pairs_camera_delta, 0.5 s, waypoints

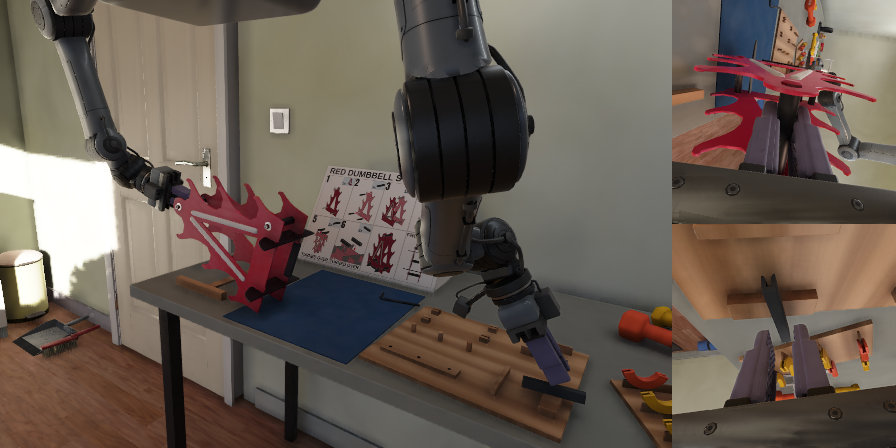R 323 213 628, 48 88 -5, 45 -19 87, 20. L -331 -47 1011, 87 41 -26, 29 -88 -39, 14. Base. Camera 400, 4 -97 -24

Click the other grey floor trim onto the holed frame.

R: position x=-1 y=+19 z=+5 rotation rx=+0.1 ry=+0.0 rz=+0.0 | L: position x=+0 y=-1 z=+0 rotation rx=-0.1 ry=+0.0 rz=-0.1 grip=-14 | base forward=+0 left=+0 turn_left=+0.0
